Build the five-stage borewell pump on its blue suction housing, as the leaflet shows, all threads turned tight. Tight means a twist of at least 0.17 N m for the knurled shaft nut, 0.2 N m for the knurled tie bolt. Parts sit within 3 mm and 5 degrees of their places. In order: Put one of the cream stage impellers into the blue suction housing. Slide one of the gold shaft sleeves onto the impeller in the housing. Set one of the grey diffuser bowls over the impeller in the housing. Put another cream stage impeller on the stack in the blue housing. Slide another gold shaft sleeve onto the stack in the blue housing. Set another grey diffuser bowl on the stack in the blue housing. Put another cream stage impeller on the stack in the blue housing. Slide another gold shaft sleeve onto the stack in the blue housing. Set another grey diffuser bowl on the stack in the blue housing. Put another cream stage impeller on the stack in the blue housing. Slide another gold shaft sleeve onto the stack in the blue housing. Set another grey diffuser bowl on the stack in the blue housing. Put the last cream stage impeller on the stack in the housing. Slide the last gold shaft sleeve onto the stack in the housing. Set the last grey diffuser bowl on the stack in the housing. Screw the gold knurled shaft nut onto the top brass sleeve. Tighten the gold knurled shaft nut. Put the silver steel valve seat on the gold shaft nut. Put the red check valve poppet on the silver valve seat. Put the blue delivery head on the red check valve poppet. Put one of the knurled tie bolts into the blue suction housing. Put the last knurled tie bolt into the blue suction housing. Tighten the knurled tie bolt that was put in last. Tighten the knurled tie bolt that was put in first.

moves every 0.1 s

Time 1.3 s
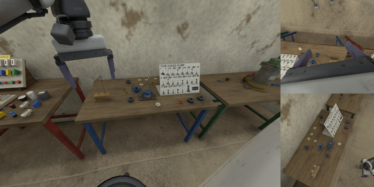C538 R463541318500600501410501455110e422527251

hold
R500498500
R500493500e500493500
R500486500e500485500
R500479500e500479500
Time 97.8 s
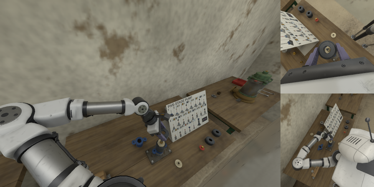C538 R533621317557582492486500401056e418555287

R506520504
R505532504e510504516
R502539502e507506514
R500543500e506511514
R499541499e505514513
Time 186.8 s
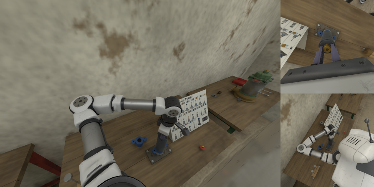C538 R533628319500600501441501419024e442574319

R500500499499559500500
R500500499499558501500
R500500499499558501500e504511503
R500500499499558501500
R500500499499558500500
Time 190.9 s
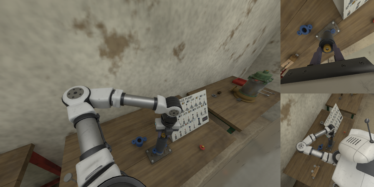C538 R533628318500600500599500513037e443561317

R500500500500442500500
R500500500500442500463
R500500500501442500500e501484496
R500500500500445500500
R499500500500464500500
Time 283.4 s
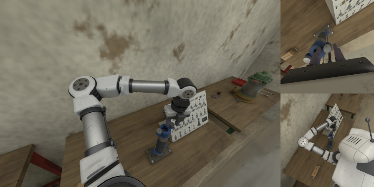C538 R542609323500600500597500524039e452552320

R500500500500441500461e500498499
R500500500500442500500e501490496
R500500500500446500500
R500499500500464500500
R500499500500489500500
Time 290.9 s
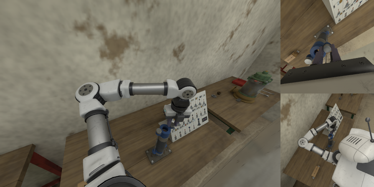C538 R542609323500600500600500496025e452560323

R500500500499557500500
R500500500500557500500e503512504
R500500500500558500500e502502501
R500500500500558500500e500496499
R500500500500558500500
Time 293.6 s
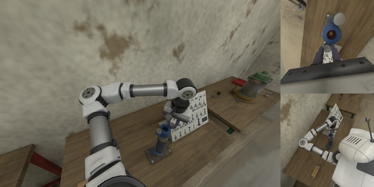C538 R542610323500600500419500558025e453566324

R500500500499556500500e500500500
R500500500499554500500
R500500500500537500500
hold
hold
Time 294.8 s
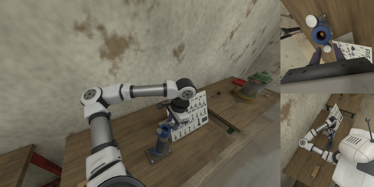C538 R542610323500600500476500597040e453568325

hold
R500497500
R500491500
R500487500
R500487500
R494490497500496500500
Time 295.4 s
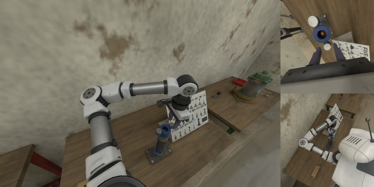C538 R542605323500600500476500597040e454565325

R483495491500488500500
R473499485500481500500
R469500483500479500500
R470500484500479500500
R470500484500479501500
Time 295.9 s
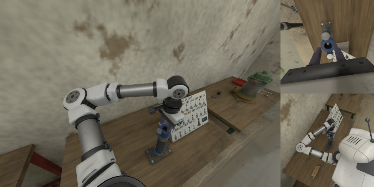C538 R530604317501600500449500586040e441564317

R477500487500472501500
R487500493500459500500e484479480
R497500498500448500500e493470483
R500500500500443500500
R500500501500443500500e499478489
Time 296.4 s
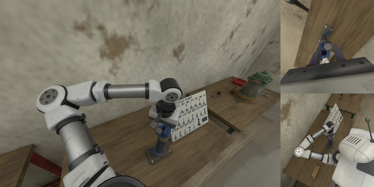C538 R524604313500600501408500538040e434553307

R500500501500443500500e499488494
R500500500500443500500e500499500
R500500500500443500500e500498499
R500500500500443500500e499501500
R500500500500443500500e499499499
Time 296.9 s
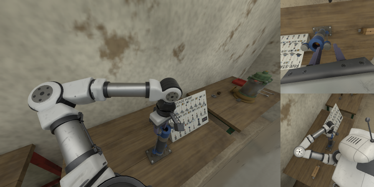C538 R524604313499600500424499435040e434549305

R500500500501443500500e499499499
R500500500501443500500e500501500
R500500500501443500500e500498499
R500500500500443500500e500500500
R500500500500443500500e500504502
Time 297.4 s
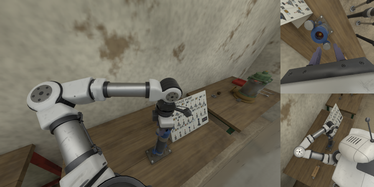C538 R524604313500600500514500401040e434549305

R500500500500443500500e500502501
R500500500501443500500e500501500
R500500500501442500500e500499499
R500500500500443500500e500499499
R500500500500443500500e500500500
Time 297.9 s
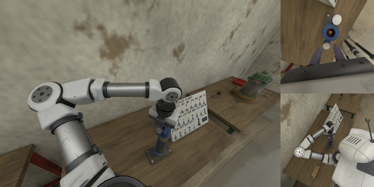C538 R524604313500600500591500459040e434549305

R500500500500443500500e500498499
R500500500501443500500e500500500
R500500500501443500500e500498499
R500500500500443500500e500499499
R500500500500443500500e501500500
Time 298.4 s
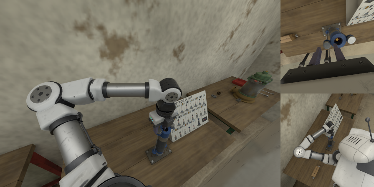C538 R524604313500600500584500555040e434549305

R500500500500443500500e501495498
R500503500500455500500
R500508500500476500500
R500512500
R500512500500499500500
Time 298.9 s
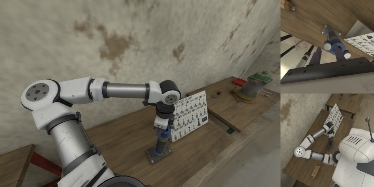C538 R524607313500600500537500593040e434547304

R500508500
hold
hold
R500500500
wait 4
R500501501500500500460
R499502501
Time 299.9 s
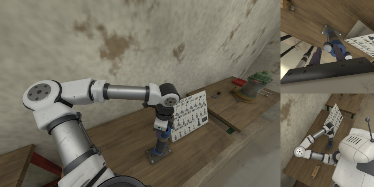C538 R524609313500600500537500593040e434547304

hold
hold
hold
R500500499500504500500
R500500499500523500500e500515507
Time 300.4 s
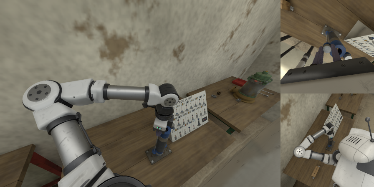C538 R524610314500600500538500592026e434548304

R500500499499543500500
R500500500499555500500
R500500500499557500500e501529513
R501500500499557500500
R501500500499557500500
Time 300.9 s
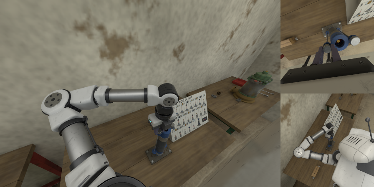C538 R524609314500600500595500530026e434561310

R501500500500557500500e503516507
R501500500500557500500e502509504
R501500500500557500500e501501501
R501500500500557500500e501500501
R501500500500557500500e501498500
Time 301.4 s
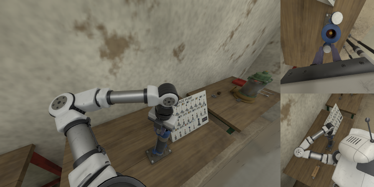C538 R524610314500600500577500436026e434565311

R502500500499558500500e503500502
R502500500499557500500e501499501
R502500499499557500500e501499501
R502500499499557500500e500497500
R502500499499558500500e500500501
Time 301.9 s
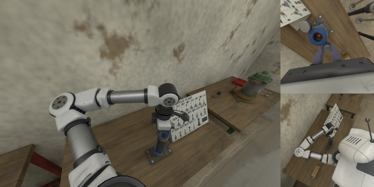C538 R524609314499600500487500401026e435565311

R502500499499557500500e500500501
R502500499499557500500e501503502
R502500499499557500500e500499500
R502500499499558500500e501501501
R502500498498557500500e501497500
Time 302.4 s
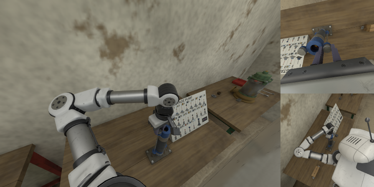C538 R524609314500600501409501458026e434565311

R501500498498557500500e501501501
R501500498499557501500e502504503
R501500498499558501500e503502503
R501500498499557500500e502500501
R501500498499557500500e502497500
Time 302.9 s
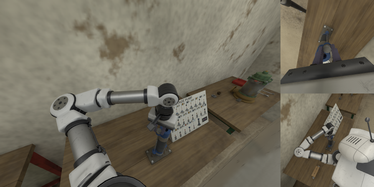C538 R524610314500600501416500554026e434566312

R501500498499557500500
R501500499499554500513e504514506
R501500499499535500500
R501500499500514500500
hold
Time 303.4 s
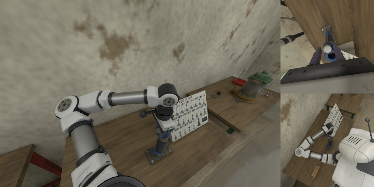C538 R524610314500600500471500596039e435570313

hold
hold
R500500500500478500500
R499500500500456500500
R499500500500444500500
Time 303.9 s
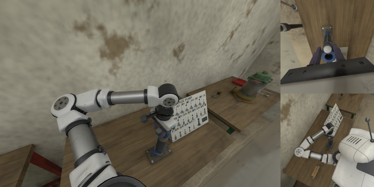C538 R524610314500600501445500583039e435566312

R500500500500443500500
R500500500500443500500
R500500500500443500500e499471488
R499500500500443500500
R500499500500443500500e501486494
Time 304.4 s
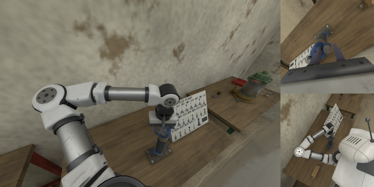C538 R524610314500600500401500489039e434553307

R500500500500443500500e500492496
R500500500500443500500e499499499
R499500500500443500500e499500499
R500499500501443500500e499503501
R500500501501443500500e499503501
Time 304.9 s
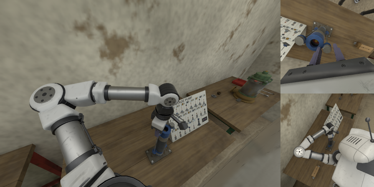C538 R524610314500600500456500410039e434551306

R500500500500443500500e500500500
R500500500500443500500e500500500
R500500500500443500500e500497498
R500500500501443500500e500503501
R500500500501442500500e500497498
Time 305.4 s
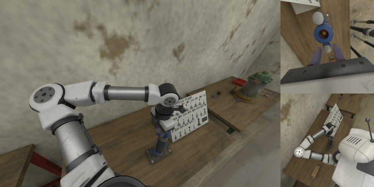C538 R524610314500600500552500415039e434551306

R500500500500443500500e500500500
R499500500500443500500e500499499
R500500500500443500500e500502501
R500500500500443500500e500503501
R500499500500443500500e500500500
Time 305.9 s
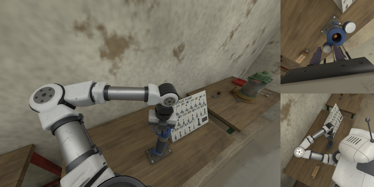C538 R524610314500600500600500498039e433551306

R500500500501443500500e499499499
R500500500500443501500e501496499
R500500500500443500461e501502501
R500499501500443500500e500496498
R500500500500446500500
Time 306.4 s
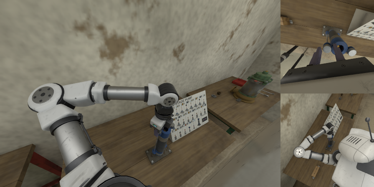C538 R524609314500600500556500583039e433551305

R500500500500465501500
R500500500500489500500
R500500500500520500500e498513506
R500500500500544500500
R501500500500557500500
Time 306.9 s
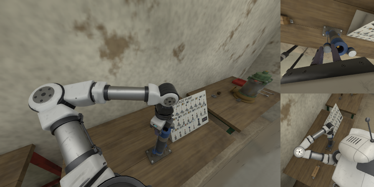C538 R524609314500600500570500572026e434551305

R501500500500559500500e500531514
R501500500499558500500
R500500500499558500500
R500500499499558500500
R500500499499558500500e501510504
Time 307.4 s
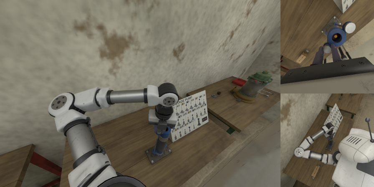C538 R524609314500600500597500478026e434565311

R500500499499558500500e501504502
R500500500499558500500e500499500
R500500500499558500500e500502501
R500500500500558500500e500497499
R500500500500559500500e499500500
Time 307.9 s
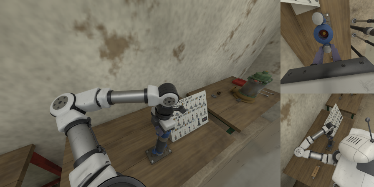C538 R524609314500600500532500405025e435565312

R500500500499559500500e500499500
R500500500499558500500e500503501
R500500500499558500500e498498499
R500500500499558500500e499503501
R500500500499558500500e498498499
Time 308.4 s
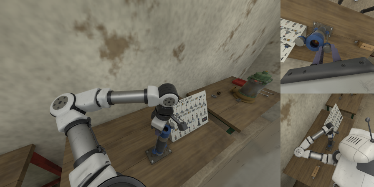C538 R524610314500600500436500423025e434565312

R500500500499558500500e500503501
R500500500499558500500e501499500
R500500500499559500500e501502501
R500500500500559500500e500497499
R500500501500558500500e501502501
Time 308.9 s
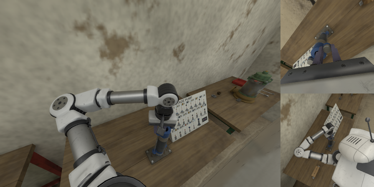C538 R524610314500600500401500515025e434566312

R500500501500558500500e499498499
R500500501500558500500e502502501
R500500500500558500500e500497499
R501500500500558500500
R501500500500555500514
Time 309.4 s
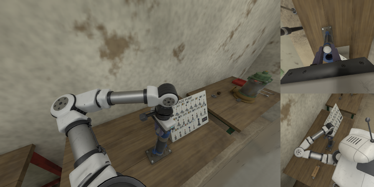C538 R524610314500600500460500592025e434567312

R501500500500536500500
R501500500500515500500
hold
hold
hold
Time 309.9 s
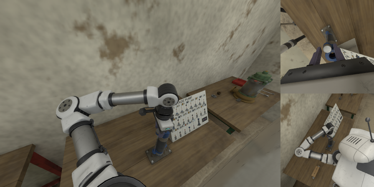C538 R524610314500600500482500598039e435571314

hold
hold
R500500500500477500500e496487495
R499500500500454500500
R499500500500443500500
R500500500500442500500
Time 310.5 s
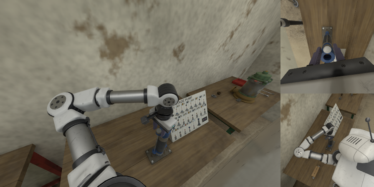C538 R524610314500600500429500571039e434564311

R500500500500442500500
R500500500500442500500
R500500500500442500500
R500499500500442500500e500484493
R500500500500442500500e500492496
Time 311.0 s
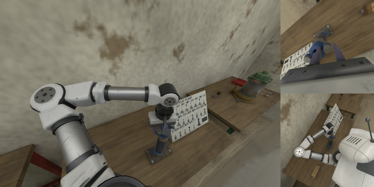C538 R524610314500600500403500477039e434552306

R500500500500442500500e500501500
R499500500500441500500e500497498
R500499500501441500500e500498499
R500500500501442500500e500501500
R500500500500442500500e500501500
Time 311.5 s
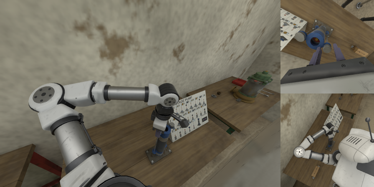C538 R524610314500600500470500405039e434551305

R500500500500442500500e500504502
R500500500500442500500e499501500
R500500500500442500500e500503501
R500500500500442500500e500496498
R500500500501442500500e501498499
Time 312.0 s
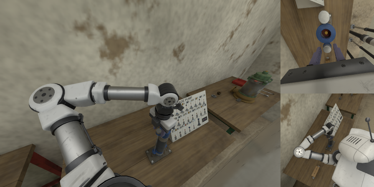C538 R524610314500600500565500424039e433551305

R500500500501442501500e500501501
R500500500500442500500e500500500
R500500500500441500500e500502501
R500500500500441500500e500500500
R500500500500442500500e500503501
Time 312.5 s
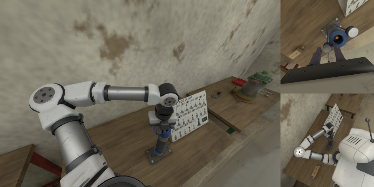C538 R524610314500600500600500507039e433551306

R500500501500442500500e500496498
R500500500500442500461e500498499
R500499500500442501500e502489496
R500499500500446501500
R500500500501464500500
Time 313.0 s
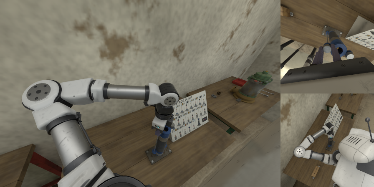C538 R524609314500600500542500591026e434547304

R500500500501489500500
R500500500500520500500
R500500500500544500500e499526513
R500500500500556500500
R500500500499558500500
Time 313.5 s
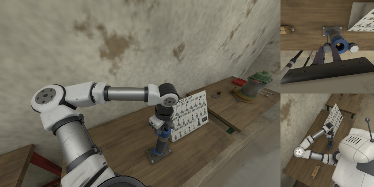C538 R524609314500600500583500556026e433553306

R500500500499558500500
R500500500499558500500e503530513
R500500500499558500500
R500500500499558500500e502512505
R500500500500558500500
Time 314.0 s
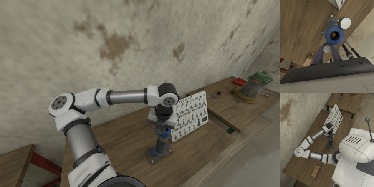C538 R524609314500600500591500459026e434565311

R500500500500558500500e499498499
R500500500500559500500e501502501
R500500500499558500500e499494498
R500500500499558500500
R500500500499558500500e499497499
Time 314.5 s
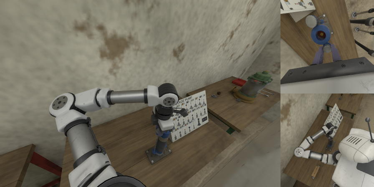C538 R524610314500600500512500401026e434565312

R500500500499559500500e499503501
R500500500499558500500e498495498
R500500500499558500500
R500500500499558500500e500497499
R500500500499559500500e501502501
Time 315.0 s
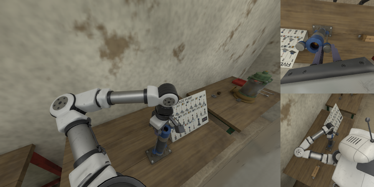C538 R524610314500600500422500438026e434566312

R500500500499558500500e500494498
R500500500500558500500e502502501
R500500500500558500500e500497499
R500500501500559500500e501502501
R500500501500558500500e500497499
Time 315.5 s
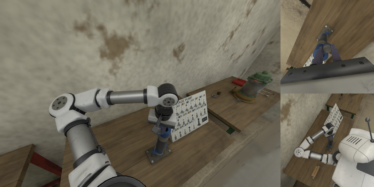C538 R524610314500600500406500535026e434565312

R500500501500558500500e503504502
R500500500500558500500
R501500500500558500500
R501500500500555500513
R501500500500536500500
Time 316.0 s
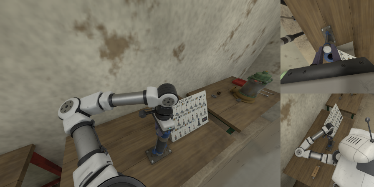C538 R524610314500600500476500597027e436573314

R501500500500515500500
hold
hold
hold
R500500500500477500500
R500500500500454500500
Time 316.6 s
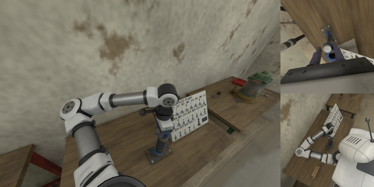C538 R524610314500600500472500596039e436574314

R499500500500442500500
R500500500500442500500e496472490
R500500500500442500500
R500500500500442500500
R500499500500442500500
